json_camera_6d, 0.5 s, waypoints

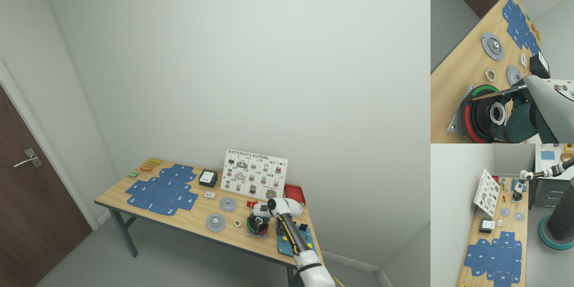R 236 412 774, 11 75 65, -90 -19 38, 22, tips 15 21 124, 15 70 125, 6 45 65, -10 43 57, -22 41 52. Base. Head -12 27. Camera 1592, 0 -89 -45
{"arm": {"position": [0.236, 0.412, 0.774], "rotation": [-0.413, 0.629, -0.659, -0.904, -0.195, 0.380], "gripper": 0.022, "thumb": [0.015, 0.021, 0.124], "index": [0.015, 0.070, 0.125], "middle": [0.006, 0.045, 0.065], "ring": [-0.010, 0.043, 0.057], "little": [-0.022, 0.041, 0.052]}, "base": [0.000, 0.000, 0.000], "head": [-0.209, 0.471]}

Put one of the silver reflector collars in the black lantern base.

{"arm": {"position": [0.231, 0.409, 0.775], "rotation": [-0.413, 0.623, -0.665, -0.904, -0.192, 0.382], "gripper": 0.007, "thumb": [0.016, 0.028, 0.123], "index": [0.016, 0.064, 0.124], "middle": [0.006, 0.044, 0.066], "ring": [-0.010, 0.042, 0.059], "little": [-0.022, 0.041, 0.053]}, "base": [0.000, 0.000, 0.000], "head": [-0.209, 0.471]}
